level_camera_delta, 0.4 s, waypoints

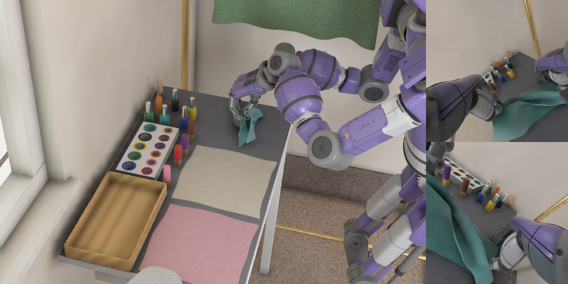R 156 1250 1730, 0 100 -1, -97 0 26, 31, tips 14 24 124, 21 70 125, 4 70 125, -13 70 122. L 140 1157 1567, 1 100 0, 97 -1 -26, 0, tips 18 -48 121, 19 -60 126, 4 -52 124, -12 -50 122. Base. Camera 1281, 3 63 78, 100 -4 0

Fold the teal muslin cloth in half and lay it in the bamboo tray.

R500511500501500499501t500499499i500500500m500500500r500499500 Lt501481490i500522491m500506497r500500500
